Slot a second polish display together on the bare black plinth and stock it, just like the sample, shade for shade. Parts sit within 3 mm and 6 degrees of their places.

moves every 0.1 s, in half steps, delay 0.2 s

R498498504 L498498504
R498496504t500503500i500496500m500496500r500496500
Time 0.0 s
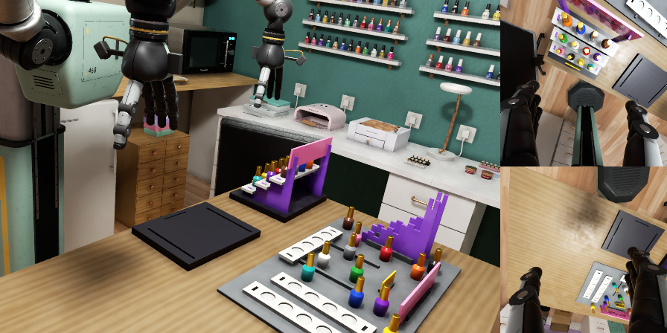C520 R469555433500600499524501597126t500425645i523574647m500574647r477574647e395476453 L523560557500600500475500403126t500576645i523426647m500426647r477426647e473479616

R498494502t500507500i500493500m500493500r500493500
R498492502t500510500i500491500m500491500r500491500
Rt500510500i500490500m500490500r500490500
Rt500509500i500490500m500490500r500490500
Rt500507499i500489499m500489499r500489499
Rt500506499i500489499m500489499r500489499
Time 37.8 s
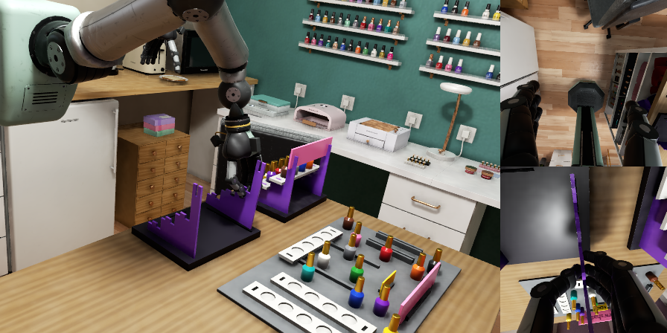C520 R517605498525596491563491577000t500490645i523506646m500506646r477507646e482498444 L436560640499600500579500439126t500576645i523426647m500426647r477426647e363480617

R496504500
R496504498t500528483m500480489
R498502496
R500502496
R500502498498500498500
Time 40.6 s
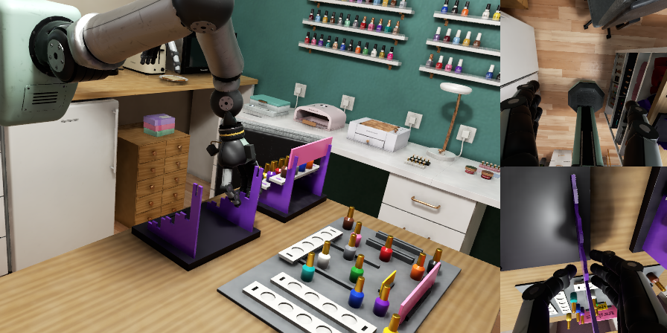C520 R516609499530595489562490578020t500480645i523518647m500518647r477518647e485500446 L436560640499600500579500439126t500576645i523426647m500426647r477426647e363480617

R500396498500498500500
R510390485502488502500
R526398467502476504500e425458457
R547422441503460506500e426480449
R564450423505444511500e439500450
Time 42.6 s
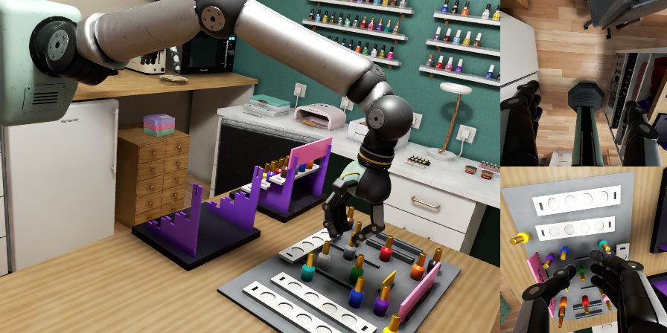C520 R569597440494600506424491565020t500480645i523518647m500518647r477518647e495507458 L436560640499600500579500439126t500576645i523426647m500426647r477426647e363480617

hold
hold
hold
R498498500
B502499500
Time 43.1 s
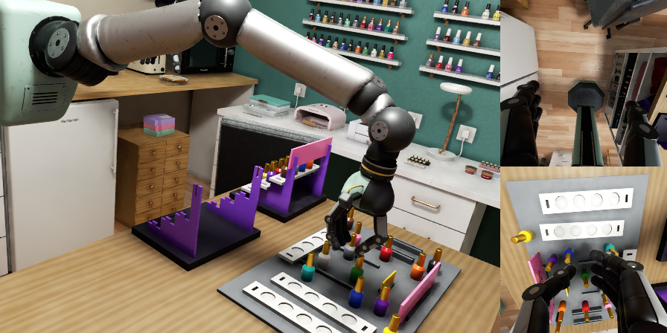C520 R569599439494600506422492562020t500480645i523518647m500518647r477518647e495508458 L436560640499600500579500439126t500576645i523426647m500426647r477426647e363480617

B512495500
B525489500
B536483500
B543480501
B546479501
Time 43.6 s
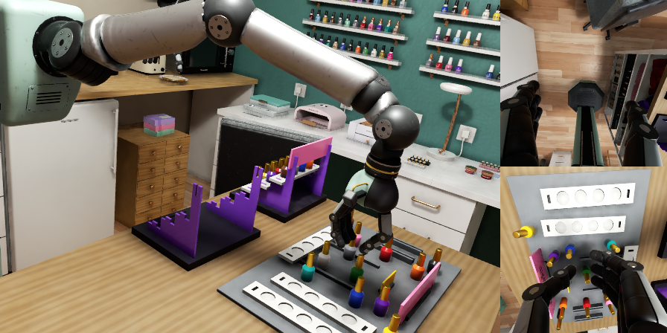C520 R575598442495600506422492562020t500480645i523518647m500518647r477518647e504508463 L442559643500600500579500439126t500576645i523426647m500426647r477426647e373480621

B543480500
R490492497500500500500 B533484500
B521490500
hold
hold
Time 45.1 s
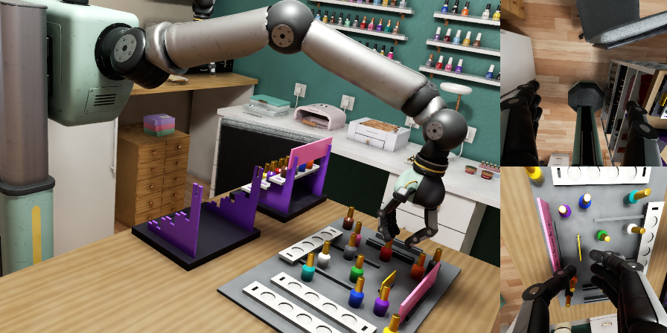C520 R598599454494600506422492562020t500480645i523518647m500518647r477518647e524508473 L464560655499600500579500439126t500576645i523426647m500426647r477426647e391480632

R494540499
R492562497
R494560497
R496544500
R496520500
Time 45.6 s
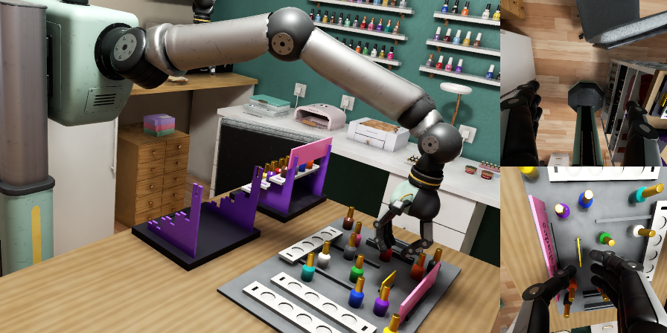C520 R597610454493600506422491562020t500480645i523518647m500518647r477518647e525514472 L465560655499600500579500439126t500576645i523426647m500426647r477426647e391480632

hold
hold
hold
R496506500
R498518500498500498500
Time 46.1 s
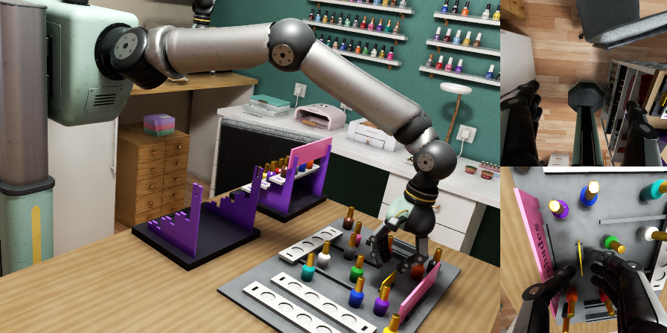C520 R598614454494600506422491562020t500480645i523518647m500518647r477518647e526516471 L465560655499600500579500439126t500576645i523426647m500426647r477426647e391480632

R498530498
R498534500
R496530498
R496520500
R494510501
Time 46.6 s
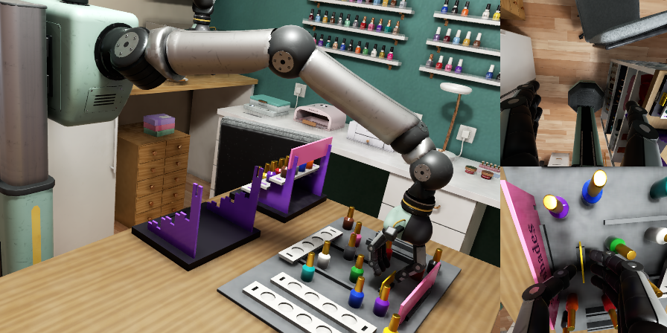C520 R598621453494600505422492562020t500480645i523518647m500518647r477518647e527521471 L465560655499600500579500439126t500576645i523426647m500426647r477426647e391480632

hold
hold
R496496500
hold
Rt500502500i500498500m500498500r500498500
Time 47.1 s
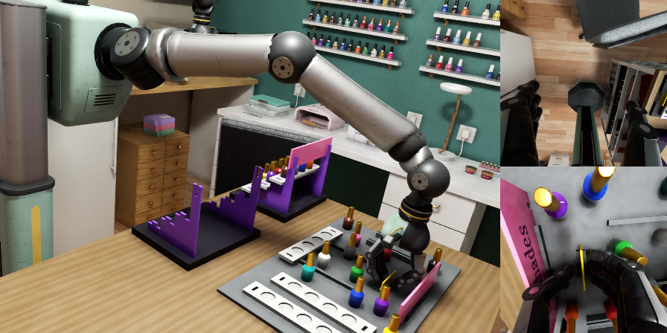C520 R598624453494600505422493562020t500480645i523518647m500518647r477518647e527522471 L465560655499600500579500439126t500576645i523426647m500426647r477426647e391480632

Rt500505500i500495500m500495500r500495500
Rt500505500i500495500
Rt500505500i500495500m500495500r500495500
Rt500505500i500495500m500495500r500495500
Rt500505500i500495500m500495500r500495500
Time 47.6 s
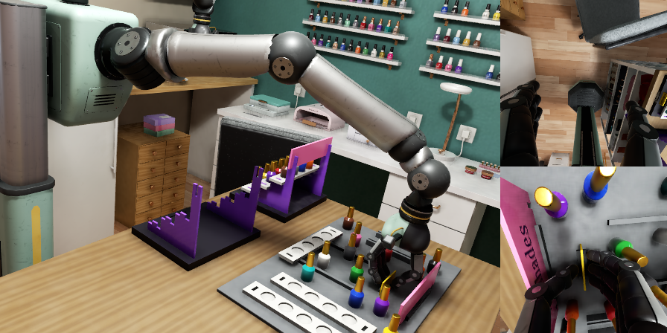C520 R598624453494600505422493562011t500485645i523513647m500513647r477513647e527522471 L465560655499600500579500439126t500576645i523426647m500426647r477426647e391480632

Rt500505500i500495500m500495500r500495500
Rt500505500i500494500m500495500r500495500
Rt500505500m500495500r500495500
Rt500506497i500497498m500497498r500497498
Rt500518490i500491495m500491495r500491495
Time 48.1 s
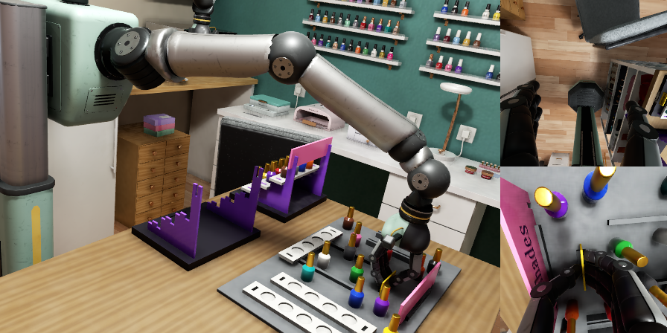C520 R598624453494600505422493562000t500489646i523507647m500507647r477507647e527522471 L465560655499600500579500439126t500576645i523426647m500426647r477426647e391480632

Rt500528482i500485492m500486492r500485492
Rt500529480i500484492m500484492r500484492
R496494500t500529481i500483492m500484492r500483492
R494476499
R493456505
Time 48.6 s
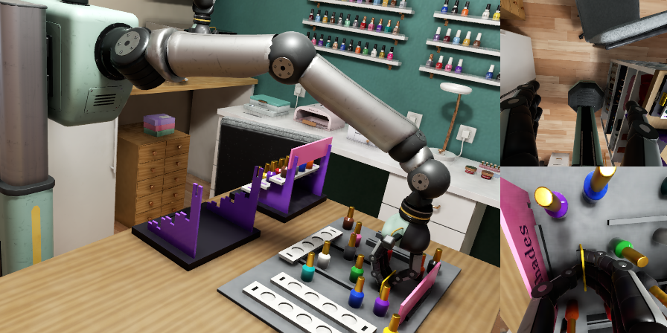C520 R598624453494600505422492562000t500492644i523506646m500506646r477506646e527522471 L465560655499600500579500439126t500576645i523426647m500426647r477426647e391480632

R489438529500500500500i500483491
R477426554
R467428575
R458436586
R451444589
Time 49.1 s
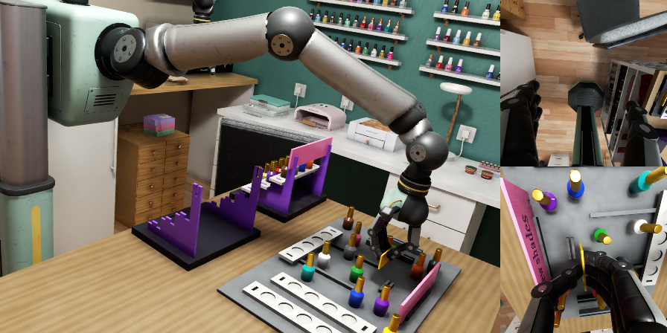C520 R594608464495600505422493562000t500492644i523506646m500506646r477506646e522506471 L465560655499600500579500439126t500576645i523426647m500426647r477426647e391480632

R445452588
R437458587
R432460584502502502500
R424462580
R417464573
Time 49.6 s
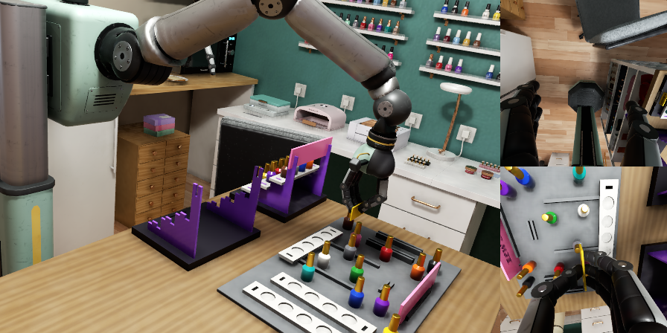C520 R579596487495600505423493563000t500492644i523506646m500506646r477506646e512491468 L465560655499600500579500439126t500576645i523426647m500426647r477426647e391480632

R410468564
R404472559
R399474552e458476479
R394478544e458478479
R391484535502500502500
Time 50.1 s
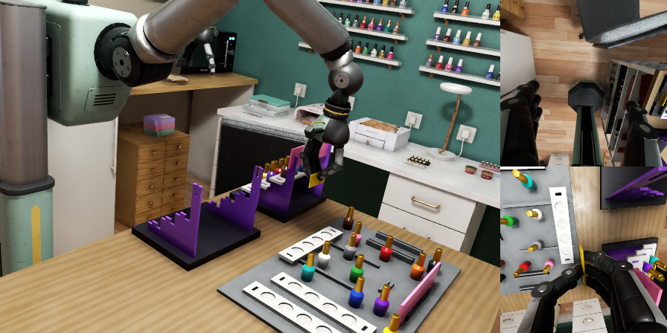C520 R554588505495600505423493563000t500492644i523506646m500506646r477506646e500482461 L465560655499600500579500439126t500576645i523426647m500426647r477426647e392480632

R388488529e465512454
R393496519e471522452
R400504512e477526457
R425512505e494534463
R453518503e507530477
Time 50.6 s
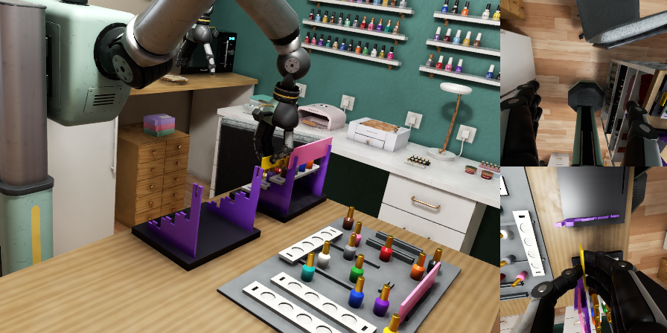C520 R525586511495600505423493564000t500492644i523506646m500506646r477506646e489484449 L465560655499600500579500439126t500576645i523426647m500426647r477426647e392480631

R476514501
hold
hold
hold
hold
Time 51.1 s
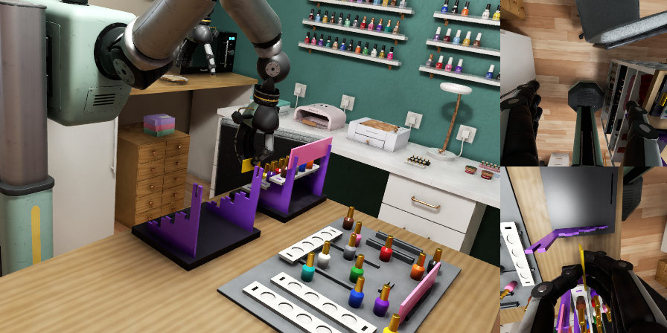C520 R519589511494600505423492563000t500492644i523506646m500506646r477506646e489488446 L465560655499600500579500439126t500576645i523426647m500426647r477426647e392480632

B494505500
B483514500
R492496499t500528482r500482491 B472524500
B464531501
B457536501
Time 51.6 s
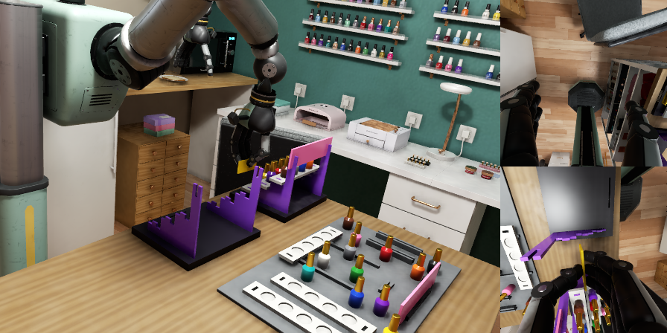C520 R513590510493600505423491564000t500492644i523506646m500506646r477506646e481488444 L458561654499600500579501439126t500576645i523426647m500426647r477426647e383479630

B456537501
B458535501
B464530500
B472523500
R502500500 B484513500
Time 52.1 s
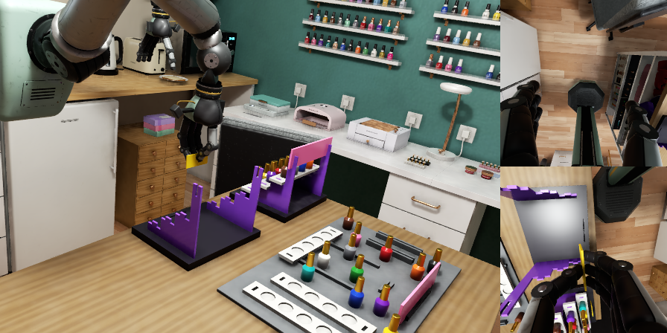C520 R482589504494600506423492563000t500492644i523506646m500506646r477506646e453488439 L426560647500600500579500439126t500576645i523426647m500426647r477426647e355480623

hold
hold
R506514499 B500500500
R501528494
R493554489
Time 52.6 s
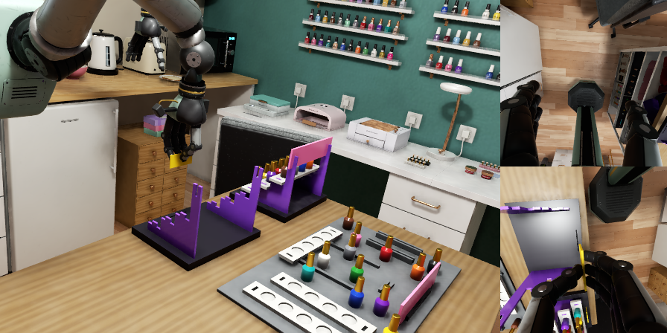C520 R478591503494600505423492563000t500492644i523506646m500506646r477506646e449489437 L423561646499600500579501439126t500576645i523426647m500426647r477426647e350480622

R493580491
R498598496
R500600498500502500500
R500578498
R496550498
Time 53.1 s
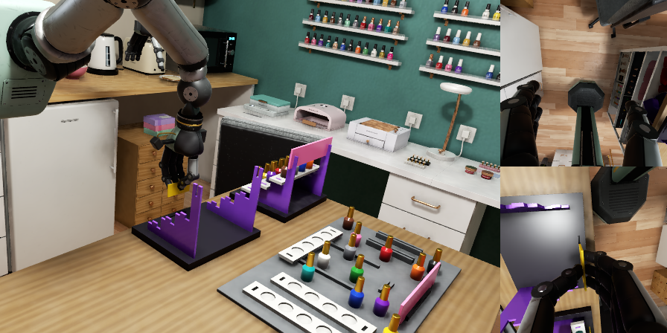C520 R478613501493600506423491564000t500492644i523506646m500506646r477506646e460499439 L422560646499600500579500439126t500576645i523426647m500426647r477426647e349480622

R492522497
R494504499
hold
hold
hold
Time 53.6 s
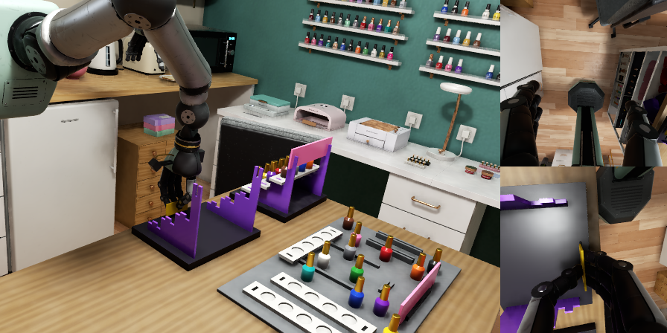C520 R477620501494600506423492564000t500492644i523506646m500506646r477506646e463503440 L422560646499600500579500439126t500576645i523426647m500426647r477426647e349480622

hold
R498498500
R498498500
hold
hold
